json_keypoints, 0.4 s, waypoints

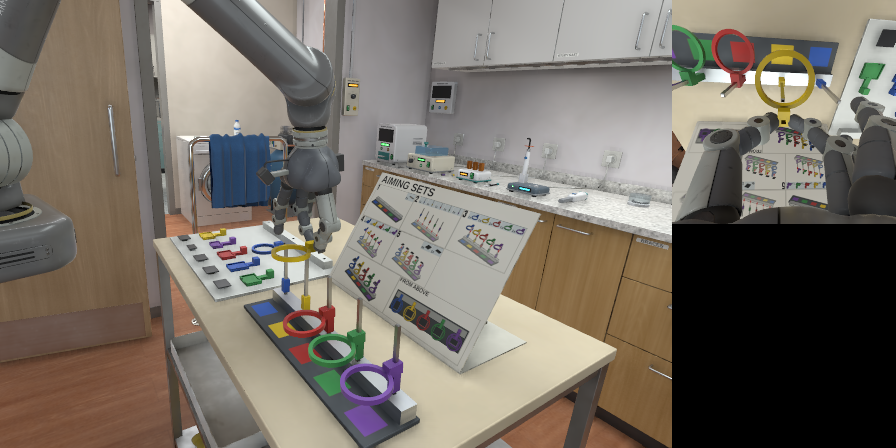R 480 -333 183, 12 2 -99, 26 97 5, 10, tips 0 -18 175, 30 95 176, 0 15 177, -30 94 176. Base. Camera -36 -833 431, 72 63 -29, 67 -74 5
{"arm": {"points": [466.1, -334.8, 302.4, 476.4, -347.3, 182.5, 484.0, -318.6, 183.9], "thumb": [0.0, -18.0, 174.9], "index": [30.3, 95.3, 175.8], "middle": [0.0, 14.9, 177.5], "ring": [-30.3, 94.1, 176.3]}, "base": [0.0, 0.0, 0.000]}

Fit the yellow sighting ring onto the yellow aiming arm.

{"arm": {"points": [453.9, -331.9, 298.5, 465.4, -339.8, 178.9, 470.5, -320.5, 179.8], "thumb": [0.0, -2.1, 167.9], "index": [30.3, 94.9, 175.9], "middle": [0.0, -11.9, 164.5], "ring": [-30.3, 94.2, 176.3]}, "base": [-0.8, 0.0, 0.000]}
